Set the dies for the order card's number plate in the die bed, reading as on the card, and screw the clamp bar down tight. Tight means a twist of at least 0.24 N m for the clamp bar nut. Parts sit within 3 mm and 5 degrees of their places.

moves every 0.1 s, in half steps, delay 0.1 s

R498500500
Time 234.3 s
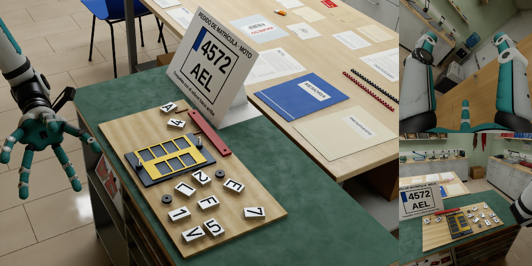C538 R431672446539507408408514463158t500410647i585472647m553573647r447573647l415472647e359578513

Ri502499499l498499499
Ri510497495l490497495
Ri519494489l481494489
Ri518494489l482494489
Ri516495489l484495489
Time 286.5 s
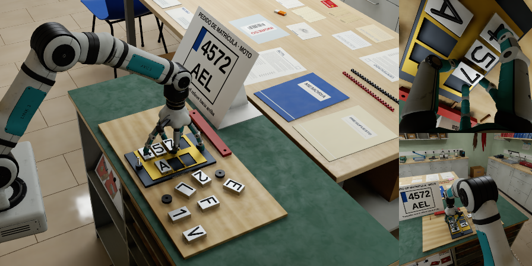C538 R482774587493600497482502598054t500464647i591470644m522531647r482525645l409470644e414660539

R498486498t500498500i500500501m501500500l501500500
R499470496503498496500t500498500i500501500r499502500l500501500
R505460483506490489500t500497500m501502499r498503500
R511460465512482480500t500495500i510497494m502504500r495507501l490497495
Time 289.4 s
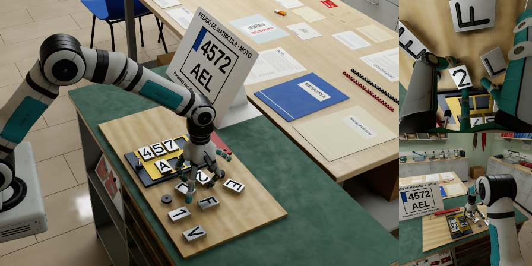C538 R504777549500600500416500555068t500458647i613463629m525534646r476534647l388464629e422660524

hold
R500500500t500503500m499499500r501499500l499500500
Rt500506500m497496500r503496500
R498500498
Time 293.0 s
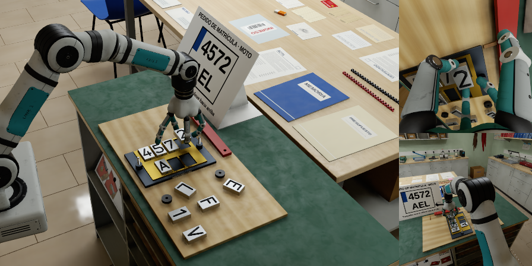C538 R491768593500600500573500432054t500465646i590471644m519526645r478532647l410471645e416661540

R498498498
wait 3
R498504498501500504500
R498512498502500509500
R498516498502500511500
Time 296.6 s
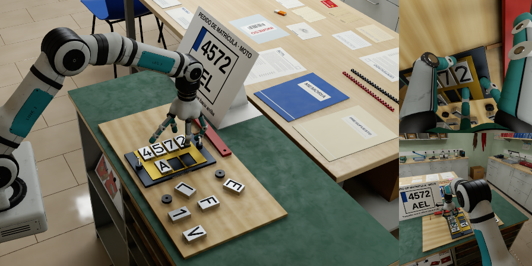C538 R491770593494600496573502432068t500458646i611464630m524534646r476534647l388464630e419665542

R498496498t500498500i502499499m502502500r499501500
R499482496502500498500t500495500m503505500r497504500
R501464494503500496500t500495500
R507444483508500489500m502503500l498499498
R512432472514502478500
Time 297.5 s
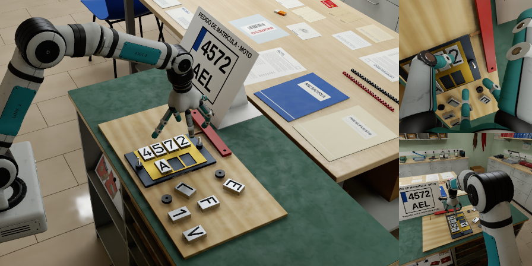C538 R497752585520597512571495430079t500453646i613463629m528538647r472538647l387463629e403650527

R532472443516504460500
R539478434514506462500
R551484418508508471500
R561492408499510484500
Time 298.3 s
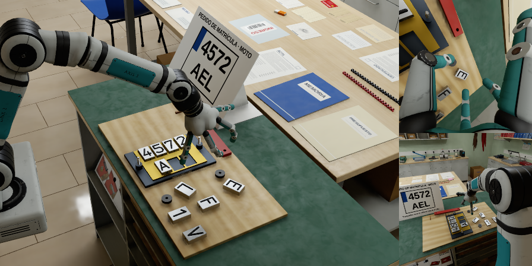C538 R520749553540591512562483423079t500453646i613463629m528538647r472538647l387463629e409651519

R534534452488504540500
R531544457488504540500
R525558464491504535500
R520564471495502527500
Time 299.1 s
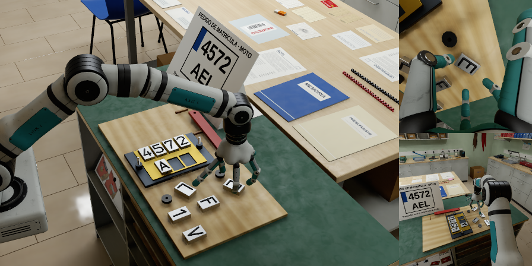C538 R529769540500600500562500422079t500453646i613463629m528538647r472538647l387463629e435672521

R498500500
hold
hold
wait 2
R498512500t500501500m499499500r501498500
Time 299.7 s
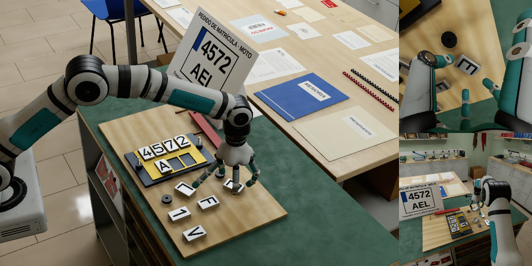C538 R529769540500600500562500422079t500453646i613463629m528538647r472538647l387463629e435672521

R496526499500498500500t500505500m497496500r503496500
R496532499t500508500m495493500r505493500
R498528500t500510500m494491500r506491500
R498514500t500501500m499499500r501499500l501500500
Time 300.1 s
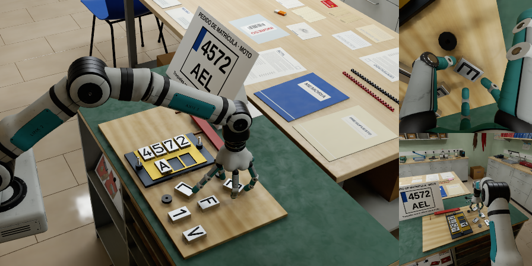C538 R529776540500600500563500422064t500460646i613463629m523532647r476532647l387463629e437674521

R498502500t500505499i498501502m497496499r503496499l502501502
Rt500507498i494502505m496495498r504495498l506502505
Ri494502505l506502506
Ri494502505l506502505
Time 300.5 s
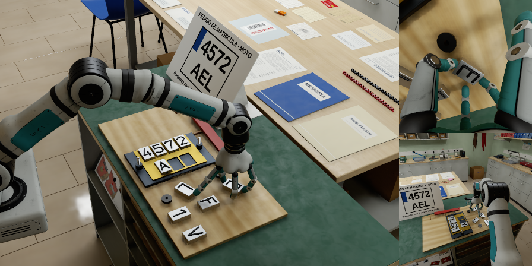C538 R529776540500600500563500422056t500464646i608465633m521531646r480527645l394466635e437674521

Ri494502505m497494499l504501503
Ri494502505r501499500l504501503
R498496498i494502504m498493499
R498482498t500505499i494502504
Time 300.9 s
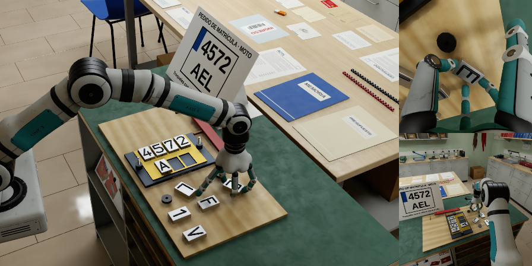C538 R529776540500600500563500422054t500464646i603467638m521531647r481526645l398467639e437674521

R498468500500498500500i494502504m497493498
R491458504500486500500i494502504r501499500
R482456509500470500500
R468464518500444500500
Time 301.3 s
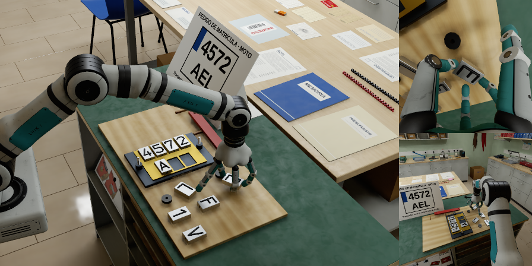C538 R527769541500600500572500430053t500464646i595469643m522531647r482525645l400467640e433670521

R456472526500422500500
R451480529500412500500
R449486531500408500500t500506498m496492497r500499500
R449490531500408500500
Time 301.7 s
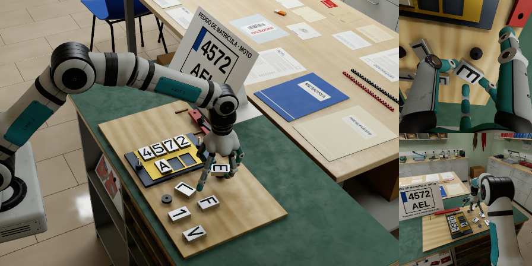C538 R518764547500600500598500479053t500464646i594469643m521531647r482525645l400467640e427664522

R449490531500408500500
R450492529500408502500
R449496531500406502500
R449498531500406500500
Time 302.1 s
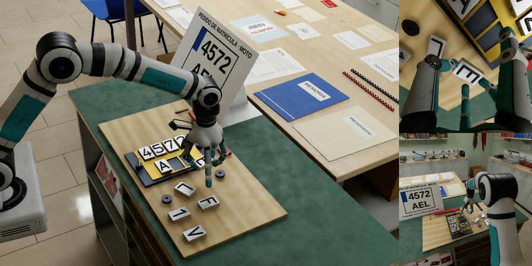C538 R506763555500600500583500556052t500464646i594469643m521531647r482524645l400467640e418657524

R449498531500408500500
R450502529500408502500
R450504529500408502500
R454506528502416500500
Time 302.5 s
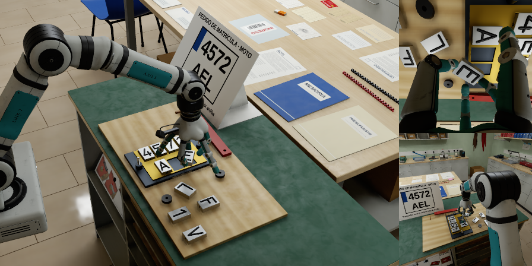C538 R494764562500600500525500597052t500464646i594469643m521531647r482524645l400467640e412654526

R461510523502426500500
R471512515500446502500
R482512509500468502500
R491510504502486500500m498492498
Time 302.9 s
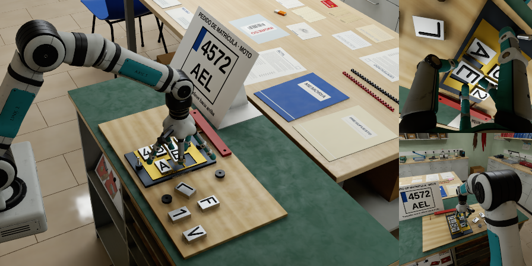C538 R488767566500600500485500599052t500464646i594469643m521531647r482524645l400467640e409653527

R496504499
R499500496500500500500
hold
hold
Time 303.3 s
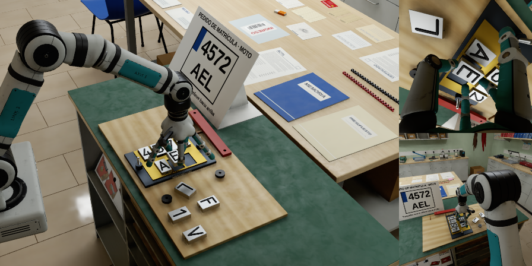C538 R488768566500600500481500598053t500464646i594469643m522531647r482524645l400467640e409653527

hold
hold
R498508500496500497500
R498520502493500495500
R498520500493500495500
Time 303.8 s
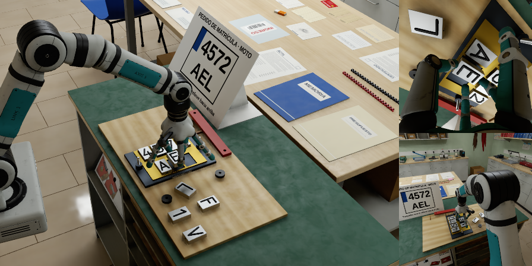C538 R487771567502600497481503598053t500464646i594469643m522531647r482524645l400467640e410653528

R498514498
R496508501502500500500
R497502504506500503500
R500500502507500504500
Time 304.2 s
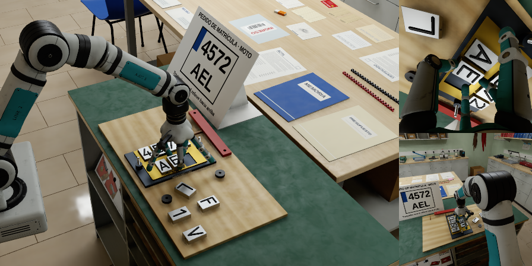C538 R487773567502600497481503598053t500464646i594469643m522530647r482524645l400467640e410654529

R500500500506500503500
R502500498
R504500499502500500500
R501500496503500496500m496494498
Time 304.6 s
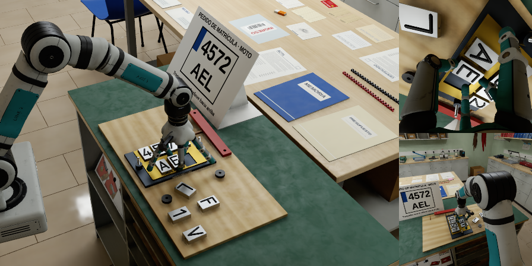C538 R488774567500600500481500598053t500464646i594469643m522530647r482524645l400467640e412655529

R497498493503500494500
hold
R498500498
hold
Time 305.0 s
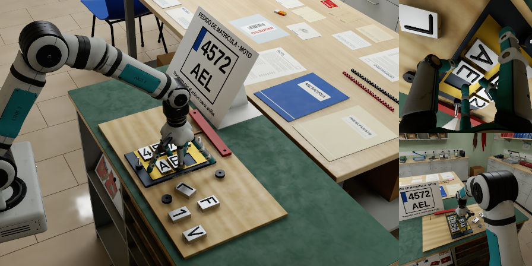C538 R488774567502600501481499598053t500464646i594469643m522530647r482524645l400467640e411654528

hold
R498500498t500505499m497495498
R498502498t500502500m499498500
Rt500499500m501500500
R498498498m501501500r499501500
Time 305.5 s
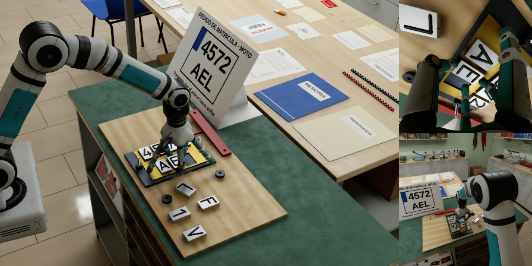C538 R488774567502600501481499598053t500463647i594469643m522530646r482524645l400467640e411654528

R498484498t500499499
R499468496500504498500m501501500r499502500
R500454488503524494500t500497500i501500499m502503500r498504500l499500499
R500450478508550491500t500493500i510497493m504505500r494509501l494498495
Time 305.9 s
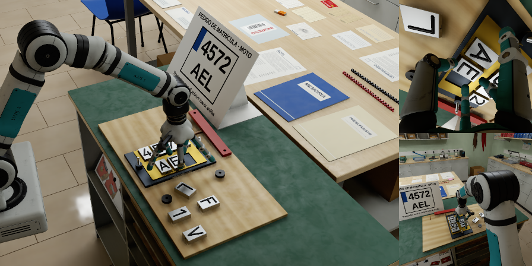C538 R488769567503600502485499599056t500462646i594469644m523532647r481525645l400467640e407651526

R500458467512572490500t500490500i514495490m505507500r491512501l491497492
R501470462514584489500t500493500i513496491m504505500r493510501l491497493
R504480460516590491500i510497492l493498494
R503484462517592495500i506498495r498503501l495499496
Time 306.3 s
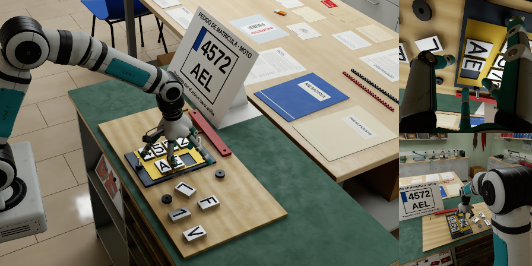C538 R489761560514599506540488591077t500453646i607465634m527538647r474536646l391464632e399647520

R503490462516592499500i504499496
R503494462516590501500
R504496460516590503500
R503498462515590507500i504499496
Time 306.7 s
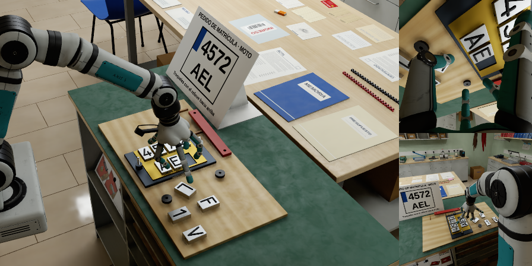C538 R490760552519598507589479541079t500452646i610465632m528539647r472539647l387464629e396645517

R503502462512590513500i504498496
R503504462509592514500
R505508462507592516500i504498496
R505512462505590517500
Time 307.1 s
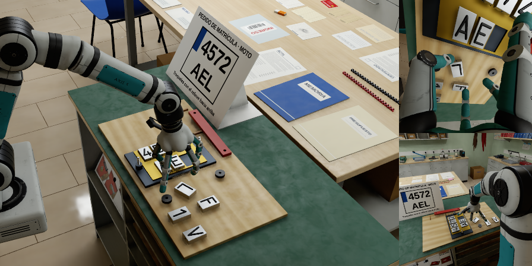C538 R491760545515599504597486480079t500452646i610464631m528539647r472539647l387464629e398646516

R505520464502584519500
R504526470501572516500i501500499
R502528480500550510500
R500526488499528506500
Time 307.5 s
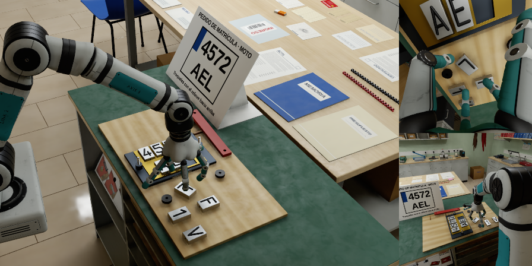C538 R492766537502600501563499423079t500452646i612463629m528539647r472539647l387464629e407650516

R499516494500512502500
R498506498
R498500498500500500500
hold
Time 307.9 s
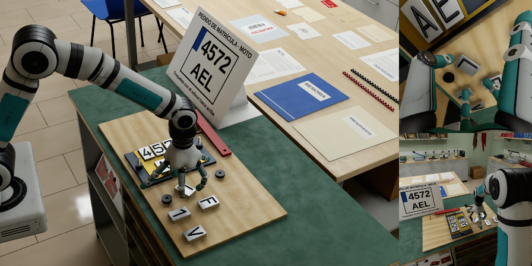C538 R492769536500600500556500417079t500452646i611464631m528539647r472539647l387464629e409651516

hold
hold
R496512499t500503500m498497500r502497500
R496526501t500506500m496494500r504494500
R498532500t500509500m494492500r506492500
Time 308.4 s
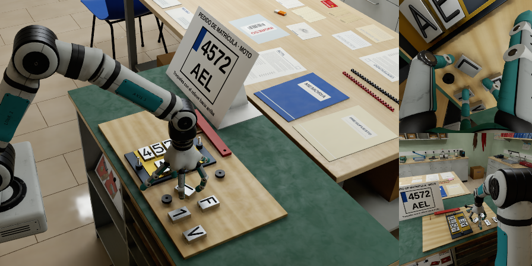C538 R492772536500600500556500417074t500455646i611464631m526536647r474536647l387464629e410651517

R498530498t500511500m494491500r506491500
R498516498t500502499i501500499m498498499r502497499
R498504500t500499501i502500498m500500499r500499500
Rt500499500r501498500
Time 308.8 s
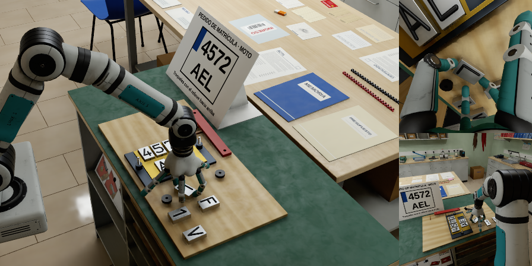C538 R492776536500600500556500417060t500461646i611464631m522531646r478530646l387464629e413653517

Rt500504500i502499498m498497500r502497500
R498498498t500508498i499500501m496494499r504495498l504501503
Ri495501504l507502506
Ri493502506m496494498r503497498
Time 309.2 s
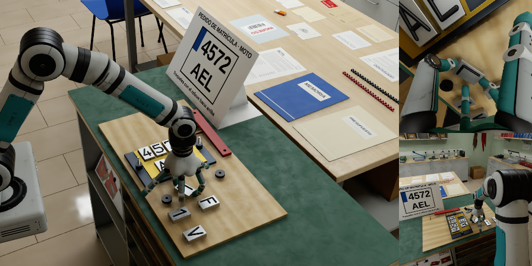C538 R492776536500600500556500417054t500464646i609465633m521531646r481526645l391465632e413653517

R498496498i493502506l506502505
R498482498i494502505m497493498r501499500l506502505
R498468500500498500500l506502505
R501460506500484500500l506502504
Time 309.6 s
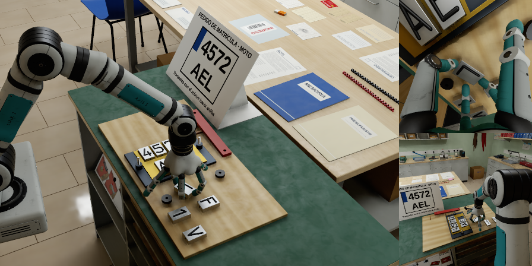C538 R492773536500600500557500418053t500464646i601467639m521531646r483524645l397467638e411651517

R503458515500466500500l503501502
R503466525500442500500
R503476535500420500500l502501501
R504482540500410500500
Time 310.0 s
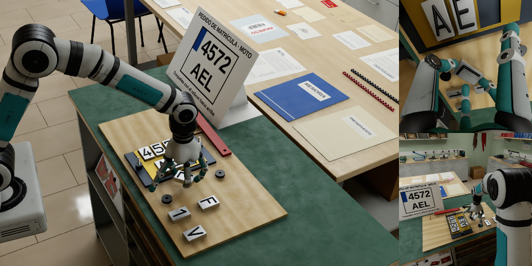C538 R493766542500600500586500449053t500464646i600468640m521531646r483524645l401468641e409651518

R506488540500406500500
R506492540500404500500l503501502
R506492542502406500500
R504494542502406500500
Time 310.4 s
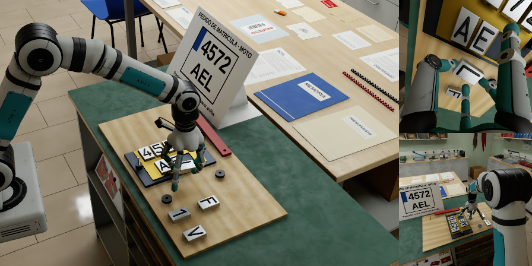C538 R494764551500600500598500519053t500464646i600468640m521531646r483524645l405469643e410652522

R504496540500406500500
R506496540500406500500
R506498540502404500500
R506500540502404500500
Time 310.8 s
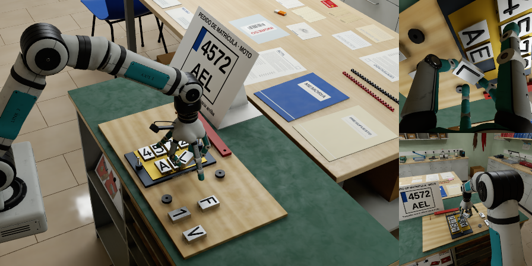C538 R495764560500600500567500574053t500464646i600468640m521531646r483524645l406470643e412653525

R504504540500406500500
R503504537500414498500
R504506533502424498500
R502510521502444500500
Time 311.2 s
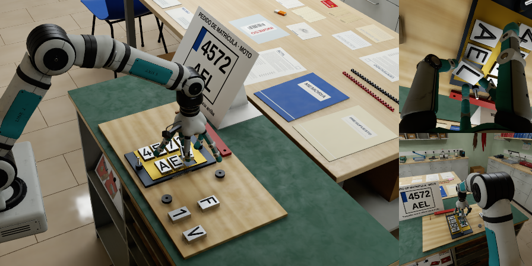C538 R497765570500600500497500600053t500464646i600468640m521531646r483524645l406470643e415657529

R502510513500466500500
R501508504500484500500
hold
R498500498
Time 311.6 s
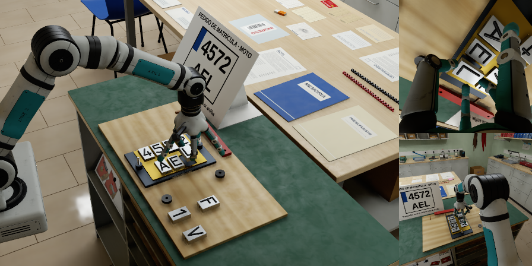C538 R497768572500600500481500598053t500464646i600468640m521531646r483524645l406470643e416658531

R498498498500500498500
hold
R498496498500500500500
hold
R498498498m497492498
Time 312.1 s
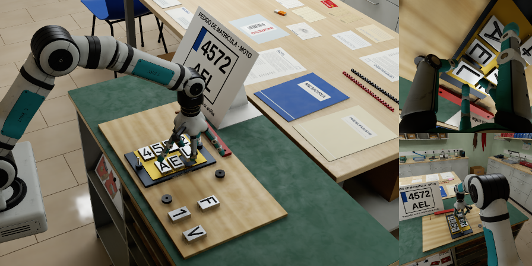C538 R497768572500600500481500598053t500464646i600468640m521531646r483524645l406470643e416658531

hold
hold
R498504498496500501500
R498512498493500503500
R498516500491500502500
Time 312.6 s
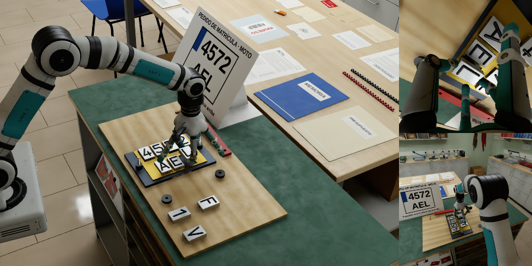C538 R497769572499600497481502598053t500464646i600468640m521531646r483524645l406470643e417659532

R498516498491500502500
R498512500
R498510500
R498506502502500502500
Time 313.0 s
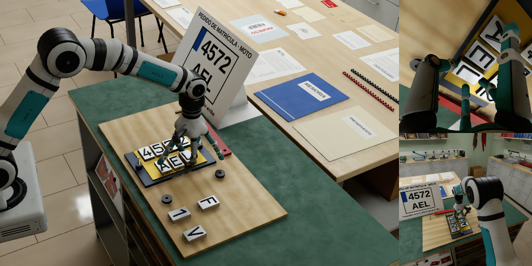C538 R497773572498600493481506598053t500464646i600468640m521530646r483524645l406470643e419661534

R497502504506500503500
R500502500507500504500
R500500498
R502500498502500500500
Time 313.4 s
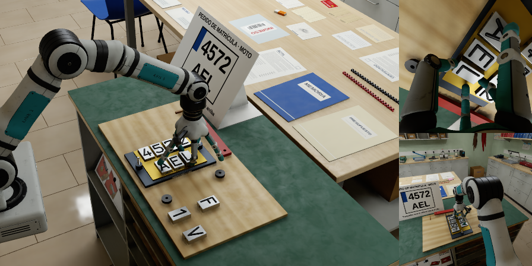C538 R497773572496600497481502598053t500463646i600468640m521530646r483524645l406470643e420661533

R504500499502500500500
R501502496
R497502493
hold
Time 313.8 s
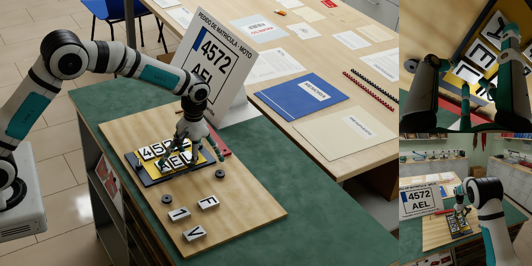C538 R497774572495600498481501598052t500463646i600468640m521530646r483524645l406470643e420662533

hold
hold
R498502498t500503499m499496499
Rt500499500i501500500m500499500
Rm500501500
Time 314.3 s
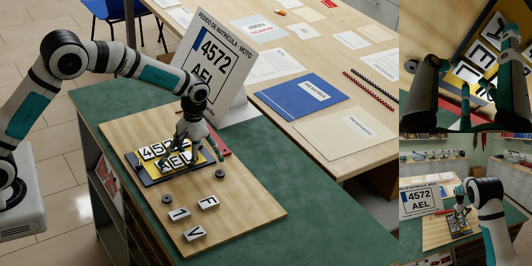C538 R497774572495600498481501598053t500463646i600468640m521530646r483524645l406470643e420662533

R498500498m501501500r499501500
R498486498t500499500r499502500
R496470497500502498500i499500501m501502500r498502500
R493454505506514491500t500497500i500500501m502503500r498503500
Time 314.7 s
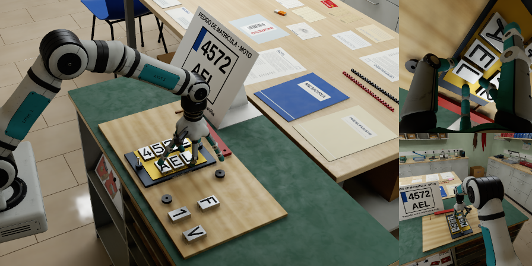C538 R497771572496600498482501598056t500461647i600468640m522532646r482525645l406470643e419661533

R489448514512528482500t500498500i506498496m502502500r495506501l491497494
R498456530520544473500i509497493r495506502l489496493
R509468547526560472500r496505502l490496493
R522480565530574483500i505498496r498503501l492497494
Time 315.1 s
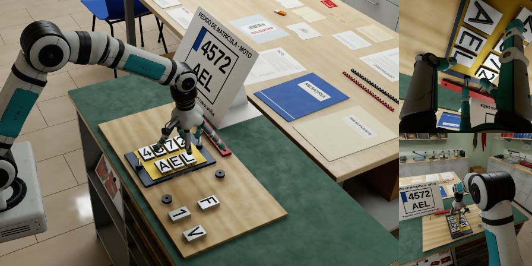C538 R497762580514598510514488598064t500459647i607465635m524533646r477531646l396466637e409653529

R532490578529580496500i504499496
R540500579518578512500i504499496
R541508573507572528500l496499497
R539514563500560533500i506498494
